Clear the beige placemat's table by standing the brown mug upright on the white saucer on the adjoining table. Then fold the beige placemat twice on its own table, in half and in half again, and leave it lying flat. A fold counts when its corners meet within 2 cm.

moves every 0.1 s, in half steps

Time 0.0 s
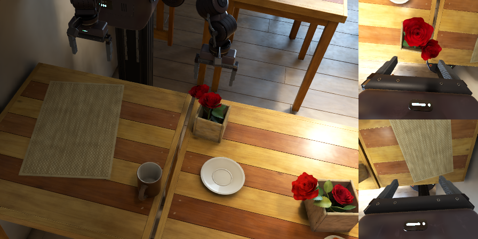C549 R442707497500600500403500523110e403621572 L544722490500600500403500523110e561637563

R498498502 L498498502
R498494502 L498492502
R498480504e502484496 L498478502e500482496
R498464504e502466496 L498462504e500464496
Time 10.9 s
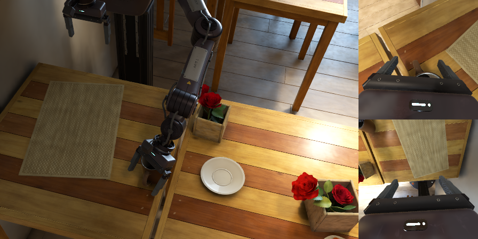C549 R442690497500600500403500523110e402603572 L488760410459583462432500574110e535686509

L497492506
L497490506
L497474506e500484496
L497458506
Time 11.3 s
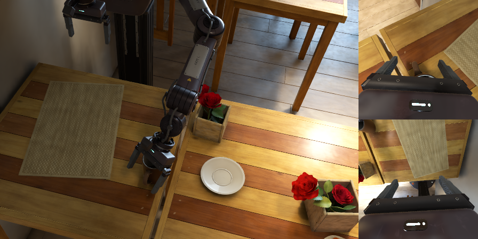C549 R442690497500600500403500523110e402603572 L488756411459582462432500574110e537685509

L497450508
L497452510
L506456518502492500500
L515466531504484500500
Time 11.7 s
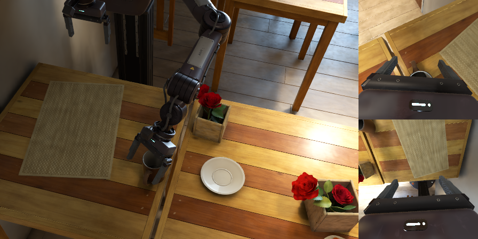C549 R442690497500600500403500523110e402603572 L488747413460583461431500572110e541681510

L522478542504478498500
L529488550504474496500
L529492552504472496500
L526492546502474498500
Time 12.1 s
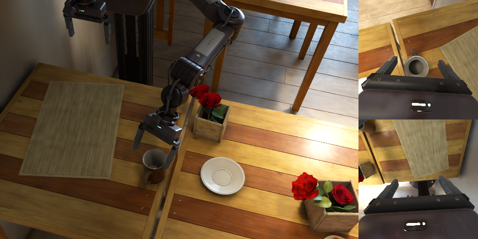C549 R442690497500600500403500523110e402603572 L495744424471585456417500555110e553681517

L517496531502484500500
L507498515502494500500
hold
hold
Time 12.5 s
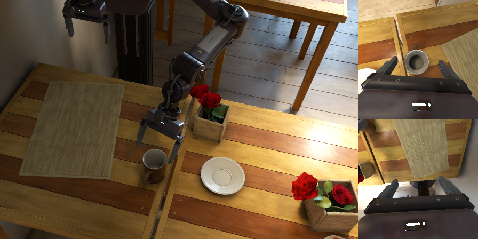C549 R442690497500600500403500523110e402603572 L497744426473585455414500551110e556681520

L496496502500500500500
L498496504
L498502502
L496528496
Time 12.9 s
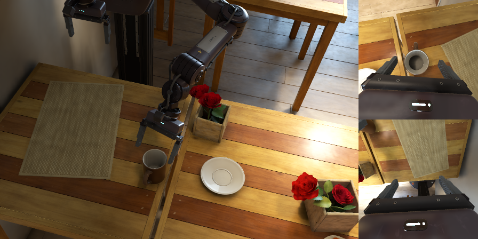C549 R442690498500600500403500523110e402603572 L497744426473585455414500551110e556681520

L493554491e483514490
L493564489
L493558487
L493550493
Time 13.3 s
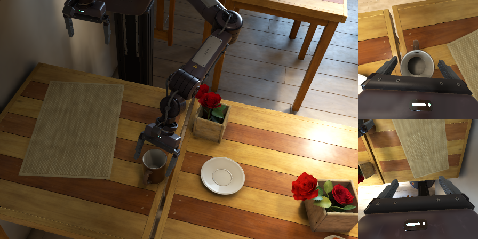C549 R442690497500600500403500523110e402603572 L495758423473585455414499551110e552685518

L496536496
L498518498
hold
L498498502
L498498504500500500460
L498498504500500500460
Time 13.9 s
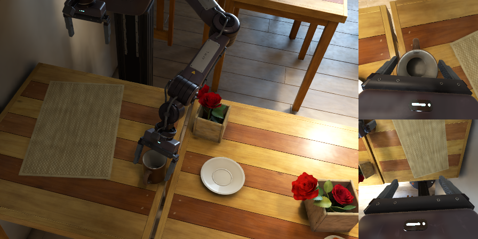C549 R442690497500600500403500523110e402603572 L495762422473585455414500551110e550687517

L500496502500500500460
hold
L498498502500500498461
hold
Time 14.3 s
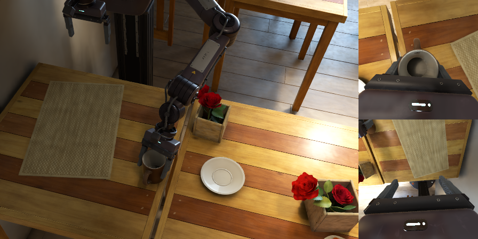C549 R442690497500600500403500523110e402603572 L495762422473585455414500551079e550687517

hold
hold
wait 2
L501462494500502500500
L509426485500504500500
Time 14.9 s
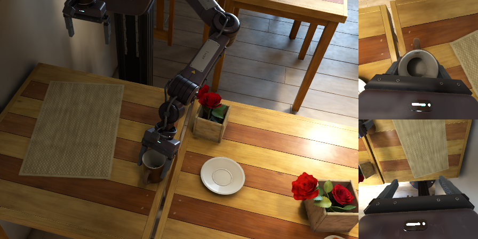C549 R442690497500600500403500523110e402603572 L495760422473586456414500551079e550686517

R498498504 L536416473498506500500
L568438472498508500500
L592464471498506502500
L602484474500506500500
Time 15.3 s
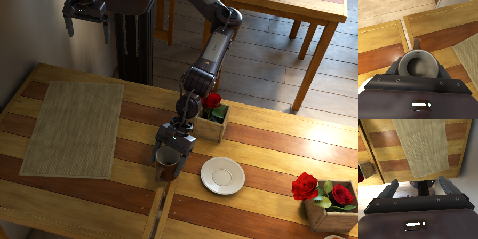C549 R442690498500600500403500523110e402603572 L508747415471585457417500556079e552681516

L607496486500506500500e500482496
L606494500498506500500
L608492516498506498500
L603496531500506498500
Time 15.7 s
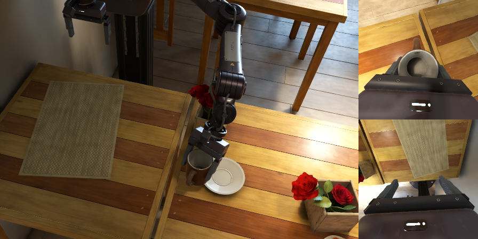C549 R442690497500600500403500523110e402603572 L532747414469585458420500560079e555678518

L600506537500506500500
L590516536500506500500
L559532527
L524544516
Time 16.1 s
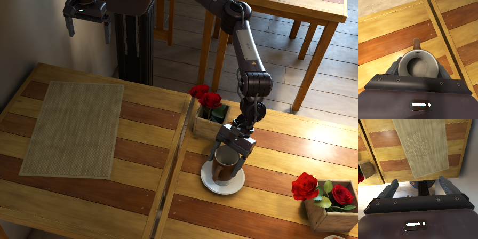C549 R442690497500600500403500523110e402603572 L552751420467585460422500563079e559679522

L505532508
L501512506
hold
hold
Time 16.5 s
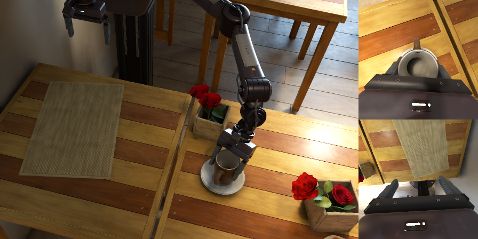C549 R442690497500600500403500523110e402603572 L553757421467585460422500563079e558681522

hold
hold
L496496504
L497500506
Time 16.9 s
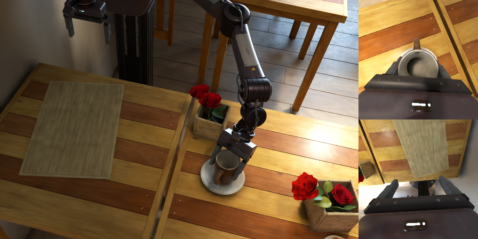C549 R442690497500600500403500523110e402603572 L553757421467585460422500563079e558681522

L499504508
L499506508
L499506508
L499506508
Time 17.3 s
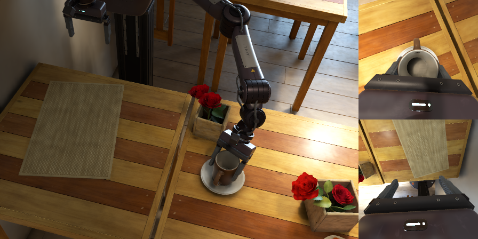C549 R442690497500600500403500523110e402603572 L553759422467585460422500563079e559682522

L499506506
L498506504
L498506504
L496508504
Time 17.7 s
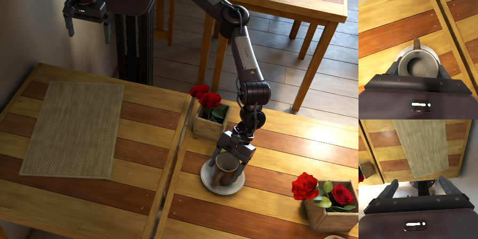C549 R442690498500600500403500523110e402603572 L553761422467585459422499563079e558682522

L498496504
hold
hold
hold
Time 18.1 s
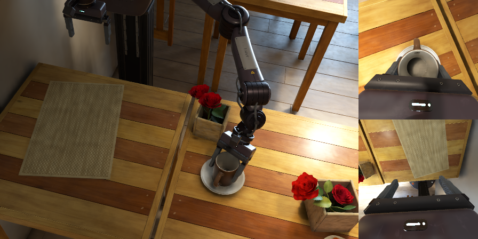C549 R442690497500600500403500523110e402604572 L553761421467585460422499563079e558682522

L497496506
hold
L496496504500500500529
hold
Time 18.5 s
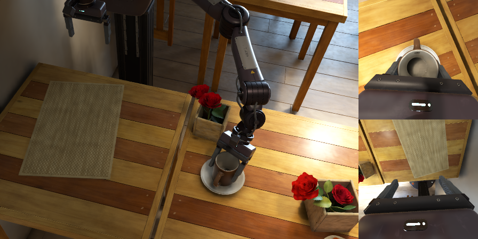C549 R442690497500600500403500523110e402603572 L553761422467585460422500563079e558682522

hold
hold
hold
hold
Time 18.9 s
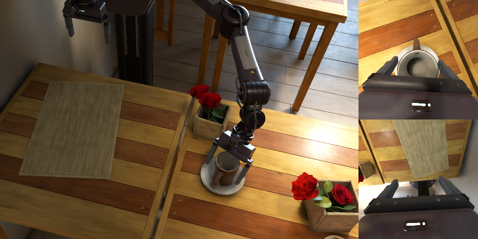C549 R442690497500600500403500523110e402603572 L553760422467585460422500563108e558682522

hold
hold
R496464504 L498460504
R492428505 L496422504
R491414507 L493404509
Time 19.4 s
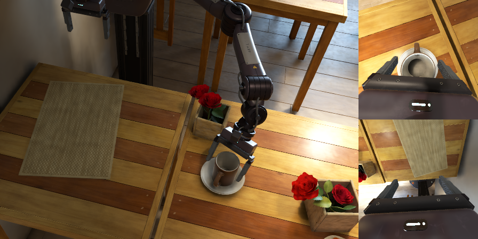C549 R442682497500600500403500523110e403602575 L553752421467585459422500563108e560679523

R491418507 L483412510500502498500
R490418505 L455430510503510492500
R492420503 L425450513507518485497
R490420503 L403466517508524481500
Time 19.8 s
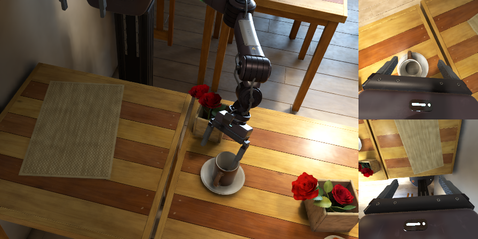C549 R440664498500600500403500523110e405600581 L544737423469588464427503568108e561673523

R490418503 L396478522510526481500
R492418505 L394482524510526481500e459472466
R493424507 L394482524508524479496e451460464
R495454507e506500495 L394486530508526479500e447456467
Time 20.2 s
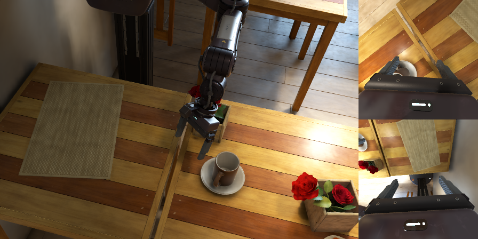C549 R439646498500600500403500523110e409600584 L521733427478594475442508581101e553667517

R496484504 L397496536508526479500e443458467
L399504539508524483500e443458473
L400512545509524487496e444460477
L406520551507524489500e450478479
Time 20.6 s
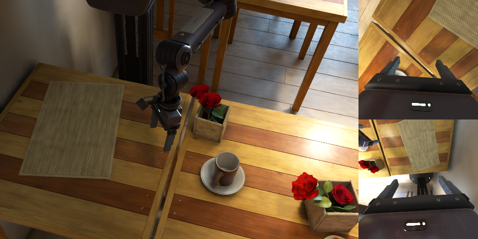C549 R438645498500600500403500523110e409600584 L498734435487598485460509591097e542657512

R500500504 L411526556507522491500
L413534562507522491500
L416538564507522491496
L418540564505522491500
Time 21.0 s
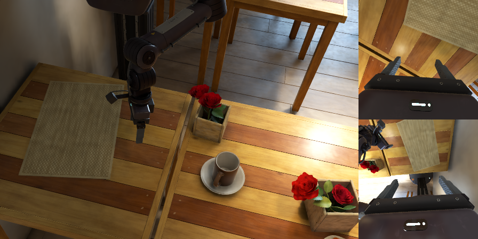C549 R439645498500600500403500523110e409600584 L479741448492599492477506597093e534658508

L418540564505522493500
L420540564507520493500e438502484
L422542563507520491497e430494486
L427546561505520491500e433506488
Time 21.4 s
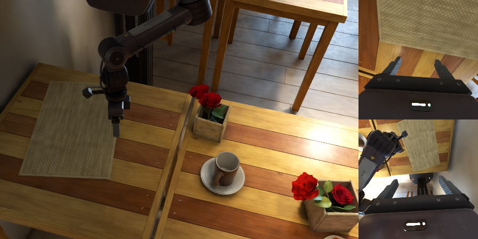C549 R438645498500600500403500523110e409600584 L462751462497600498493502600090e521659504

L435552558505516493500e439522490
L448554549504510498500
L461556540500504500500
L471556533
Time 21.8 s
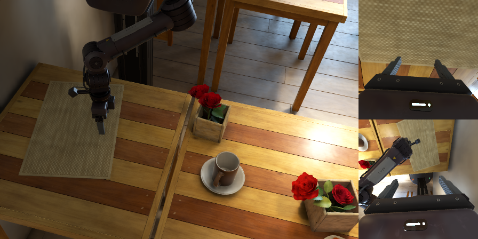C549 R438645498500600500403500523110e409600584 L450763472500600500502500600090e511664503

L477550528
L484532520
L493514511
hold
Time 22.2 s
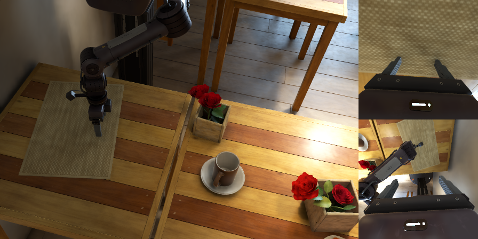C549 R438645498500600500403500523110e409600584 L446771476500600500501500600090e508669502

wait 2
L498498502
hold
R498498504
hold
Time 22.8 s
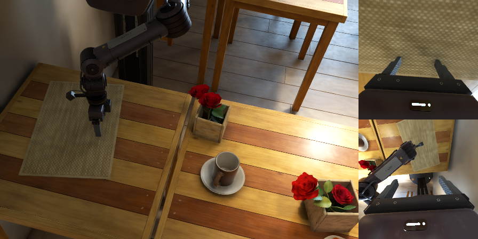C549 R438645498500600500403500523110e409600584 L446771476500600500501500600090e508669502

R498498504
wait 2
L500502502
L500506502
L500508502
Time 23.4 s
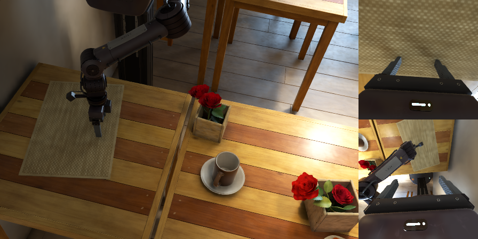C549 R438645499500600500403500523110e409600584 L446772476500600500501500600090e508670502

L500508502
L500510502
L500510502
L500498502
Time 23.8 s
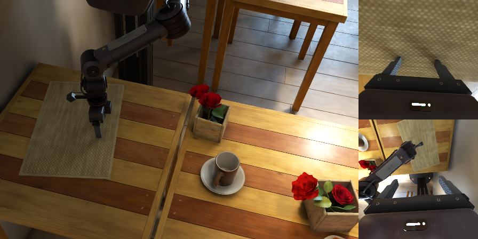C549 R438644499500600500403500523110e409600584 L446773476500600500502500600090e507671502

hold
hold
hold
hold
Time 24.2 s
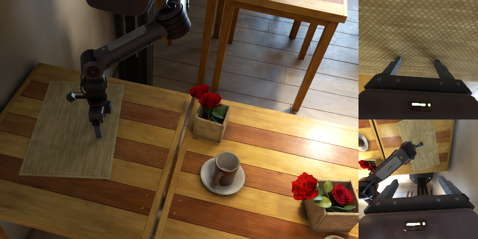C549 R438645499500600500403500523110e409600584 L446773476500600500502500600090e508671502

hold
L500500502
L504502502
L512506501500502500500
L526508500500504500500
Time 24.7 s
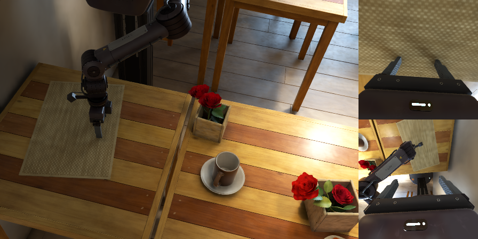C549 R438645499500600500403500523110e409600584 L447773476499600500502500600090e509671502

L540508498500506498500
L552508495500508498500
L558508495500510498500
L560506494500510498500
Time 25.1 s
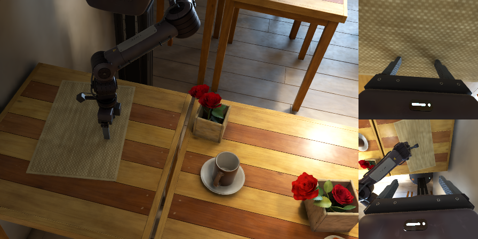C549 R438645499500600500403500523110e409600584 L456773475499600500508500600090e516670503

L560506494500510498500
L560506494500512498500
L558506497500512498500
L554506497500508500500
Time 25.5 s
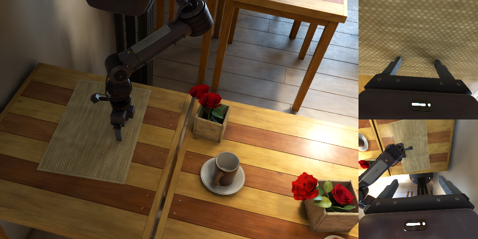C549 R438645499500600500403500523110e409600584 L468773473500600500516500599090e525668504

L544506498500506500500
L532506499500506498500
L518506502
L510506503
